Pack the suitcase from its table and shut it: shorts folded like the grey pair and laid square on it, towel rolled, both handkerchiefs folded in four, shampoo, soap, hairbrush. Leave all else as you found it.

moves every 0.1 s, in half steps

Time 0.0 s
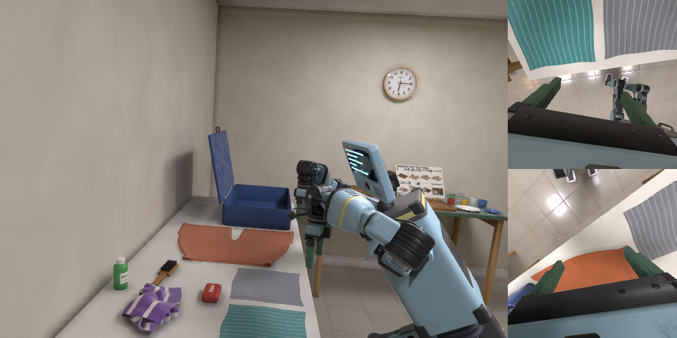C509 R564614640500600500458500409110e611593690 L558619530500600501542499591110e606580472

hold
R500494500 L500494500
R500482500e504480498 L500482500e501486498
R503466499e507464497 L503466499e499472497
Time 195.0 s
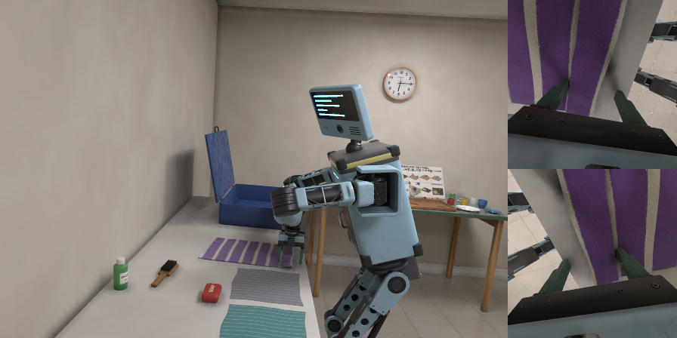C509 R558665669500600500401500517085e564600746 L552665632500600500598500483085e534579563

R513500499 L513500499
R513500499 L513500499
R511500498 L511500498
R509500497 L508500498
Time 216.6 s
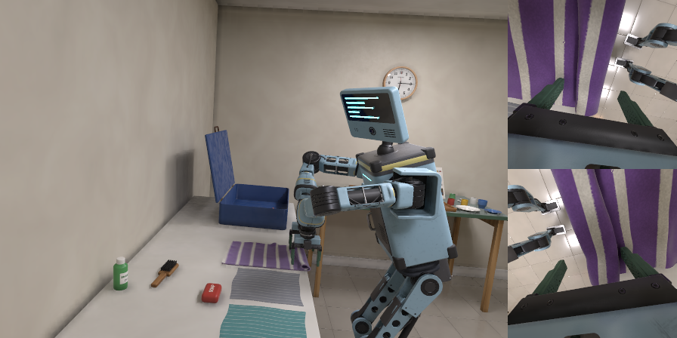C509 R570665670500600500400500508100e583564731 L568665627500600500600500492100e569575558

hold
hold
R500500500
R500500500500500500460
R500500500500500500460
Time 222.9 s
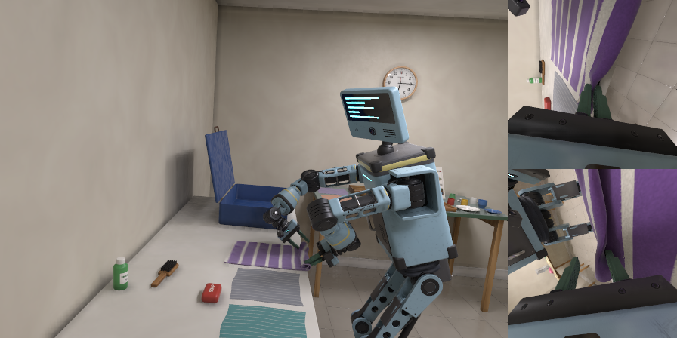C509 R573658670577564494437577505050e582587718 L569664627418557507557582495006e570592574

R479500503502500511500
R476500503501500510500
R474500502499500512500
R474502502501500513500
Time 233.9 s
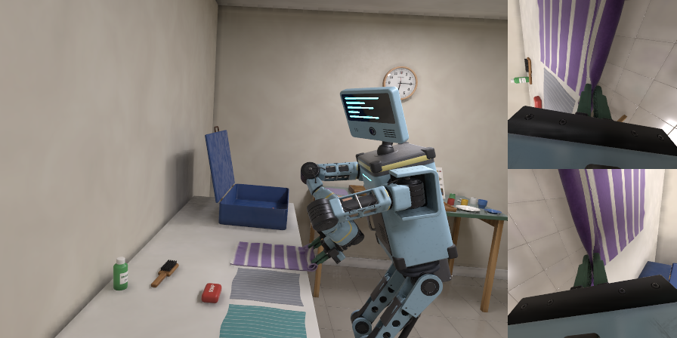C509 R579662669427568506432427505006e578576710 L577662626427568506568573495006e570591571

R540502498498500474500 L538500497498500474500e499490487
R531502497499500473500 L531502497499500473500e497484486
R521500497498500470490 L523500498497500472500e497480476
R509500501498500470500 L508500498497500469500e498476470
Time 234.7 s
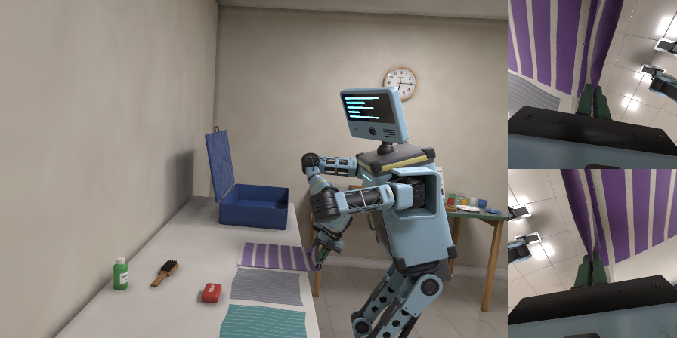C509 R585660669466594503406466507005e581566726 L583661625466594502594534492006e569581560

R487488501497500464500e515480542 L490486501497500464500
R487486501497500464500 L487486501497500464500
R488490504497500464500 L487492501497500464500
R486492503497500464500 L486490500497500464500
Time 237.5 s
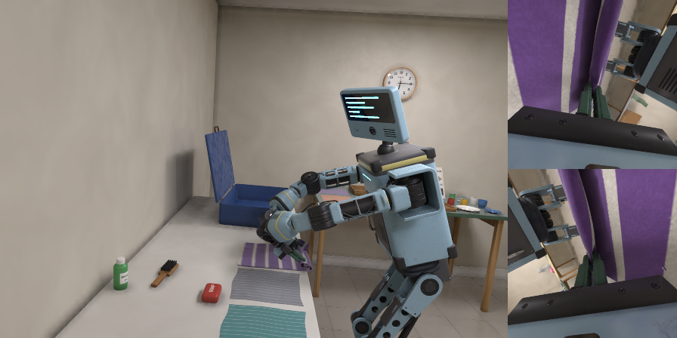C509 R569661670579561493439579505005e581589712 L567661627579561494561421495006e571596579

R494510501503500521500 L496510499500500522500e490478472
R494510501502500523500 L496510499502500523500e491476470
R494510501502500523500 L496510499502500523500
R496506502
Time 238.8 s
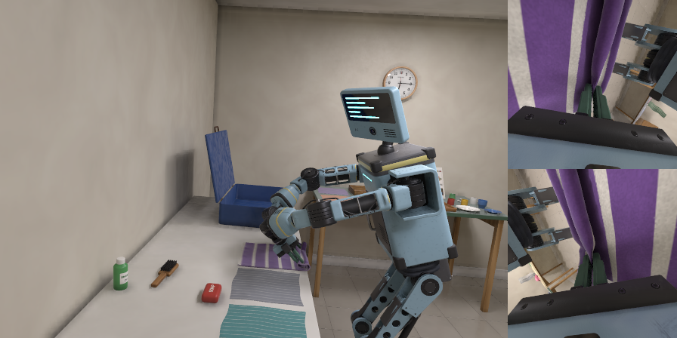C509 R566663671568573494427568506005e581585716 L564663627568574495573432494006e570592575

R479504505 L480504501
R481504504 L480504501
R481504504 L478504500
R481504504 L481504499
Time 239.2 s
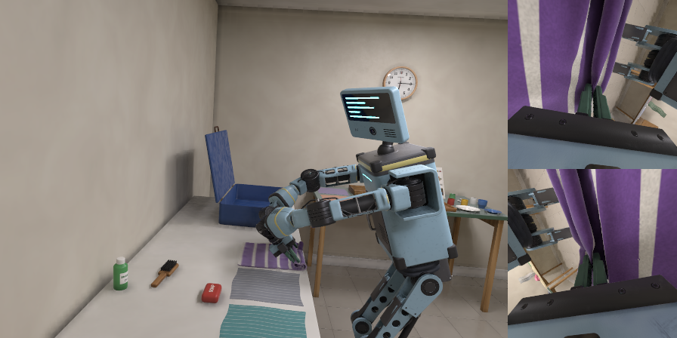C509 R562663671568573494427568506005e581586713 L560663628568574495573432494006e570592578

R486506503 L487504498
hold
L496504499
hold
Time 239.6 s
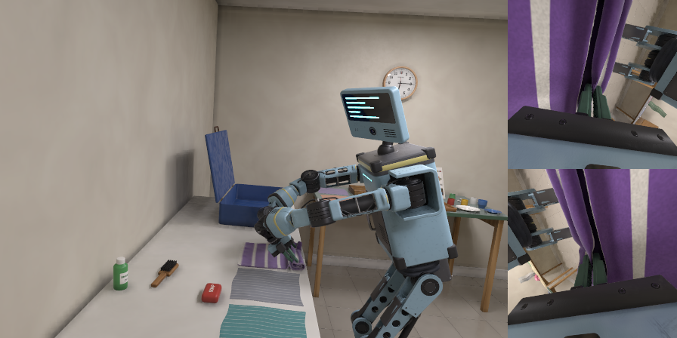C509 R561663671568573494427568506005e580587712 L558663628568574495573432493006e570592580

hold
R498494503501500498500 L498496499499500497500
R501486503500500493500 L501486498498500492500
R503484502499500490500 L506484499499500490500
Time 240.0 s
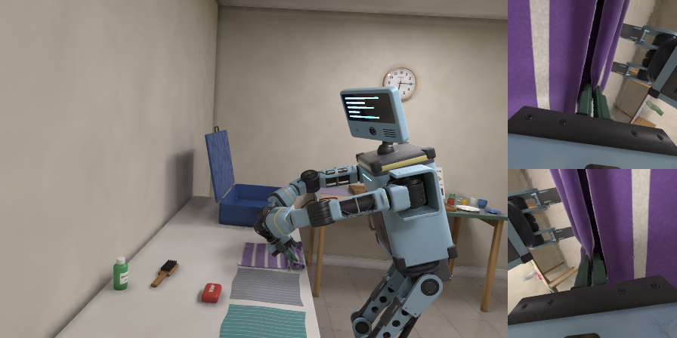C509 R561662671569572494428569506005e580587711 L558663628569572495572431494006e570593580

R507486500499500490500 L508486498499500490500
R510492499501500491500 L509492497498500492500
R514498500501500491500 L514498497498500492500
R517500499499500490500 L517500497499500490500
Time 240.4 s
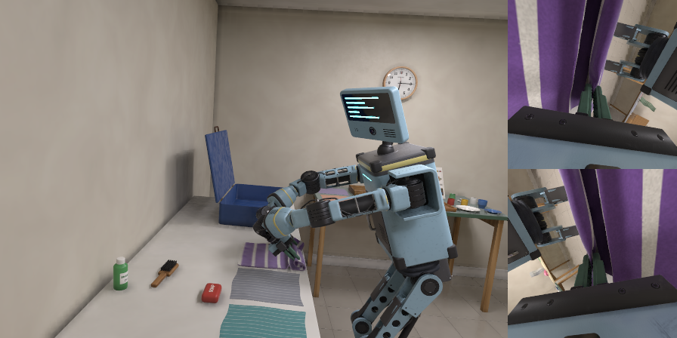C509 R563660671574566494434575506005e581588710 L561660628574567494567426494006e571593581

R519500501498500492500 L518500498499500490500
R522500500500500493500 L521498497498500492500
R523498498500500493500 L522498496498502492500e500498493
R514500500 L515500496
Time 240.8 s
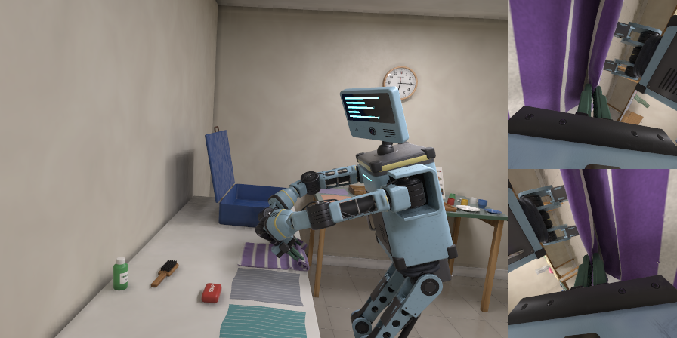C509 R568659671578562493438578505005e581589712 L565660627578562494562422495006e571594580

R504500501
hold
hold
L506490499500500500539
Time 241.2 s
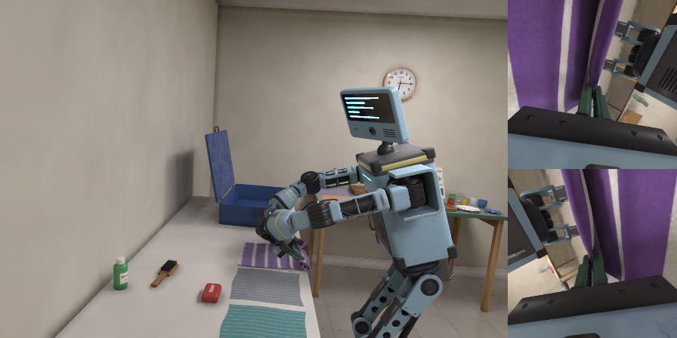C509 R568659671578562493438579505005e581589713 L566660627578562493561421494008e571594579

L511482498
L506480499501500503500
L493484503500500507500
L482488502501500510500
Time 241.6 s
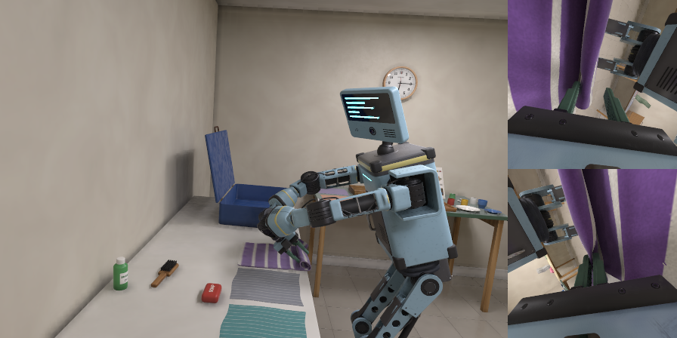C509 R568659671578562493438578505005e581589713 L566656627576565494565424494045e570591576

L477494502501500510500
L474496502501500513500
L472494505502500516500
L473492504501500520500
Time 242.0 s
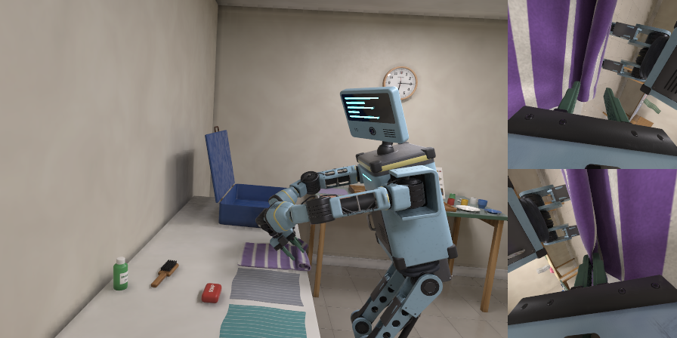C509 R568659671578562493438578505005e581589713 L560655628569572494572431494045e569588575

L474490502502500526500
L480488501502500530500e494462469
L486488500502498533500e495458465
L493488500503498531500
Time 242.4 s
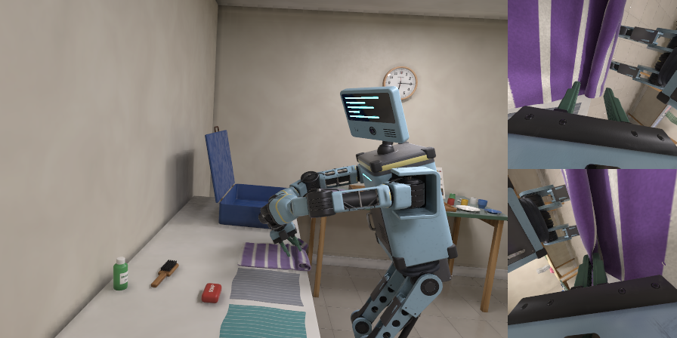C509 R568659671578562493438578505005e581589713 L556652628550586496586449493045e568581569

L500488500503500528500
L503492499501500517500
hold
hold
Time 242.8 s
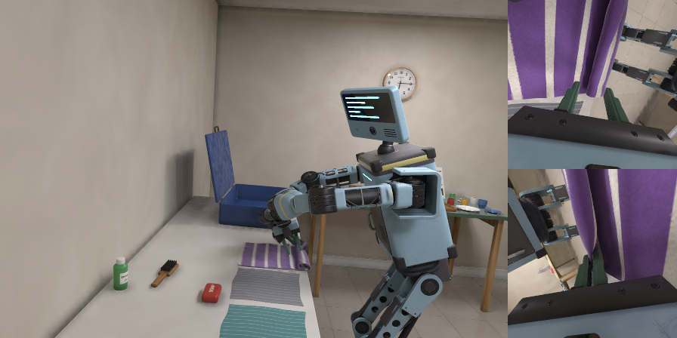C509 R568659671578562493438578505005e581589712 L556651628541591497591459493045e568576564

L504496501501500513540
L510490499501500527540
L511490498502500533540
L513494499502500533530
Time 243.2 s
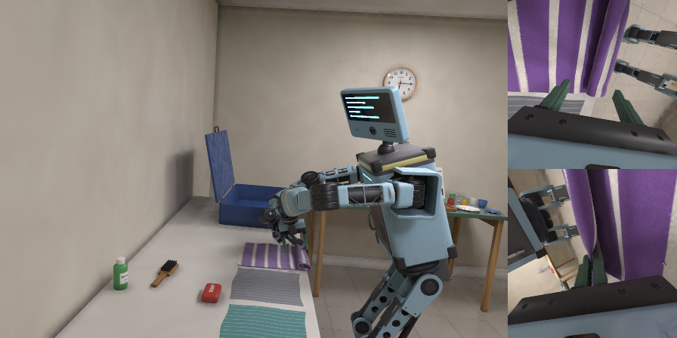C509 R568659671578562493438578505005e581589712 L558649628523597498597477492086e568572559

L518498498502500533500e503468478
L524500497501500534500
L531502497503500536500
L534504496503500536500
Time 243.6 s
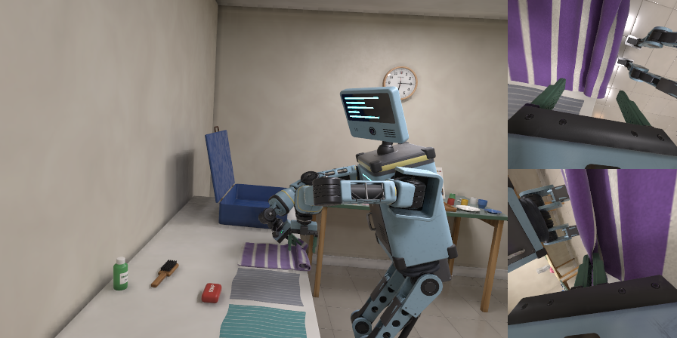C509 R568659671578562493438578505005e581589713 L563649627499600500600501492094e569566555

L532506495501500534500
L528508497501500534500
L522510500503500536500
L516512498504500534500
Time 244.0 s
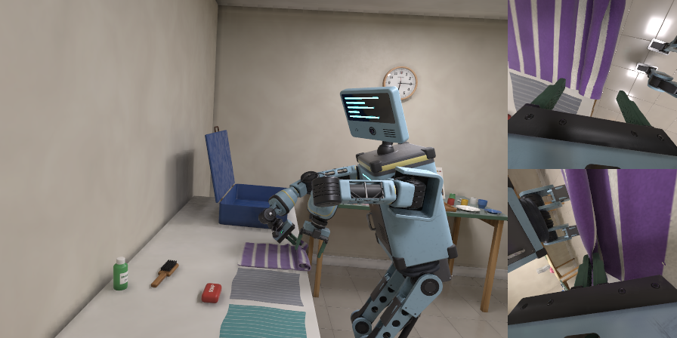C509 R568659671578562493438578505005e581589713 L570651627470595502595530492094e569566556

L511516498502500533500
L510520499502500533500e494526534
L507520500502500533500
L506522499501500534500
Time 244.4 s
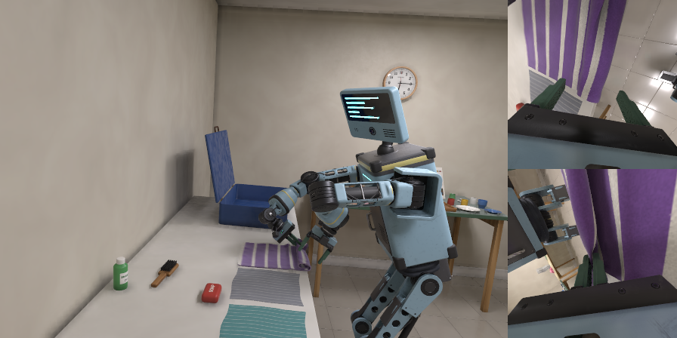C509 R568659671578562493438578505005e581589713 L572655626447585504585553493094e567572563

L503524499501500534500
L497524501502500533500
L494524501502500533500
L493526500502500530500
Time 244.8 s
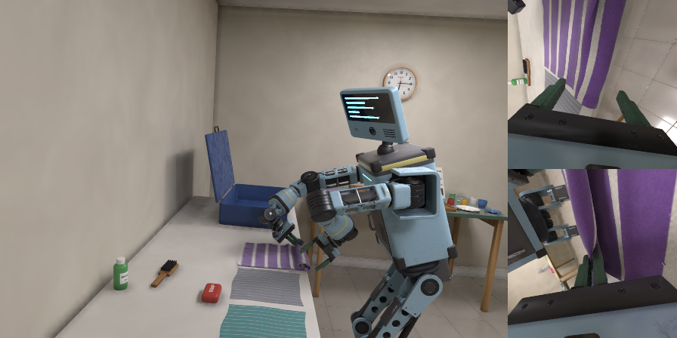C509 R568659671578562493438578505005e581589713 L571661627428569506569572494094e568583571

L493524500501500527500
L490518501502500523500
L493510500501500513500e507524504
hold
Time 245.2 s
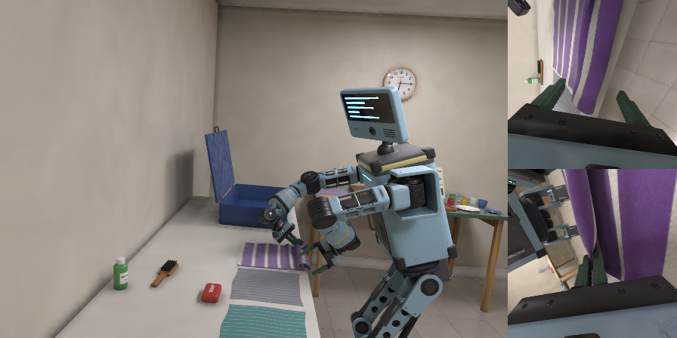C509 R568659671578562493438578505005e581589713 L570664627419559507559581496094e570591575

hold
hold
L499500502500500500460
L497500501500500500460
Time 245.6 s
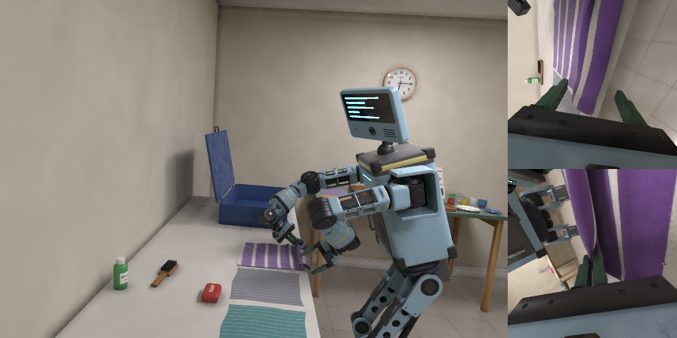C509 R568659671578562493438578505005e581589713 L569664627419559507559581496079e570591574

L498500499500500500460
L500500500500500500460
L500500500500500500460
L500500500500500500460
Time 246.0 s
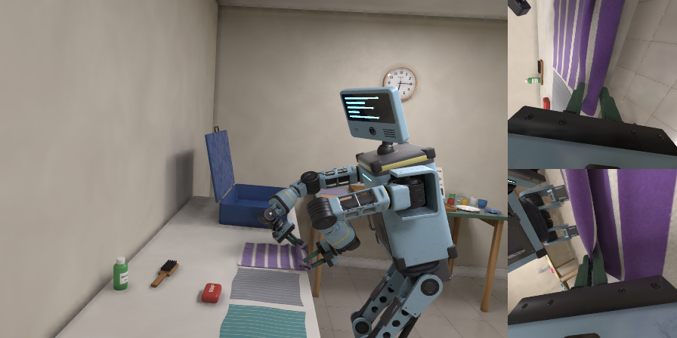C509 R568659671578562493438578505005e581589713 L569664627419559507559581496021e570591574

L500500500500500500471
hold
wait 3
L498500499
hold
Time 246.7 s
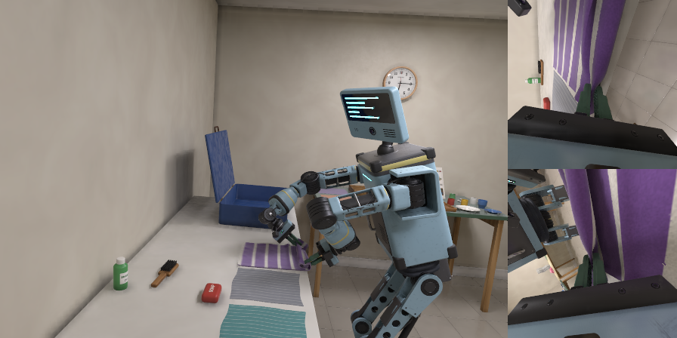C509 R568659671578562493438578505005e581589713 L569664627419559507559581495008e570591574

hold
L497500501
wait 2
L500500500
hold
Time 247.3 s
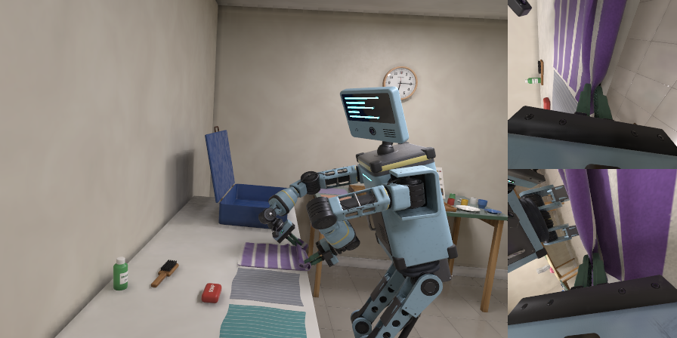C509 R568659671578562493438578505005e581589713 L569664627419559507559581495008e570590574

R503494499501500498540
R510486499
R508482498499500502500
R500484500498500506500
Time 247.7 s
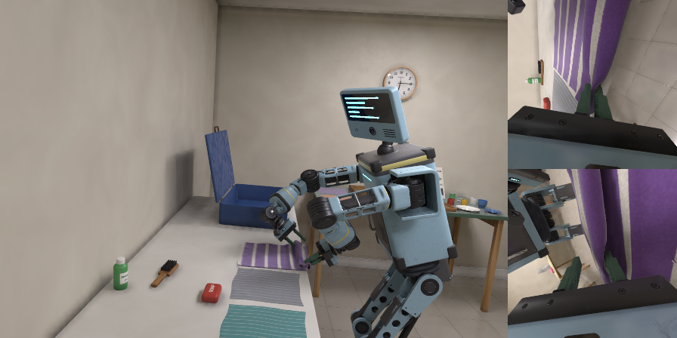C509 R570657670578563493438578505045e581587715 L569664627419559507559581495008e570591574

R487486501502500508500
R479490503501500510500
R474494502501500513500
R472494503503500514500e495478497
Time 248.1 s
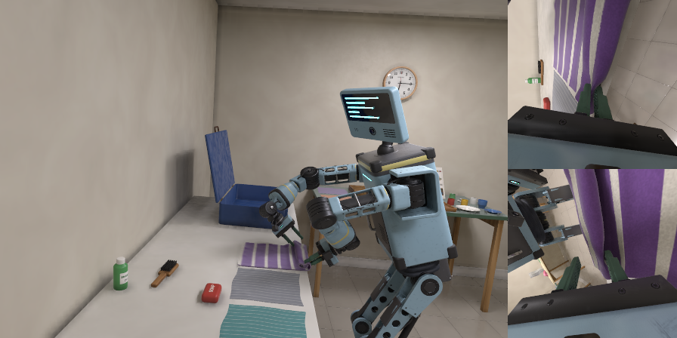C509 R566655671573568494432573506045e580583716 L569664627419559507559581495008e570591574

R472492503501500517500e496472502
R473492504502500523500
R476490503503500528500
R482490502502500530500
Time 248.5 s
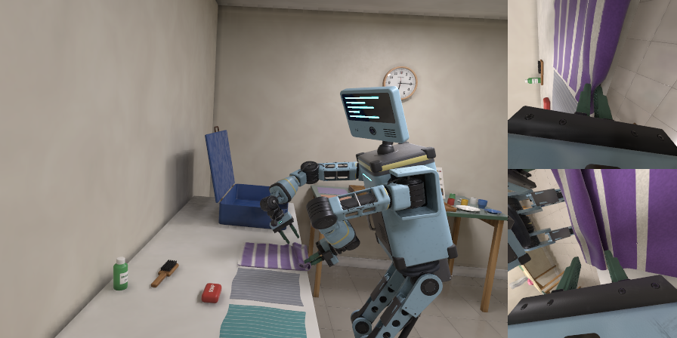C509 R560653672558581495419558507045e580576719 L569664627419559507559581495008e570590574

R487486501503500531500
R497486501503500531500
R501490498500500524500
R501494498499500512500
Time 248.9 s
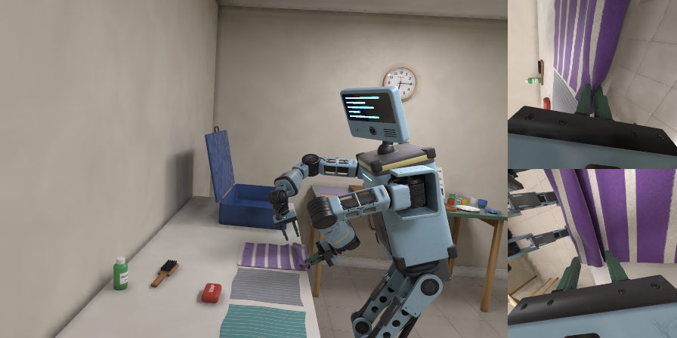C509 R559650672541591496409541508045e581567726 L569664627419559507559581495008e570590574

hold
hold
R504496501501500513540
R508490498504500527540
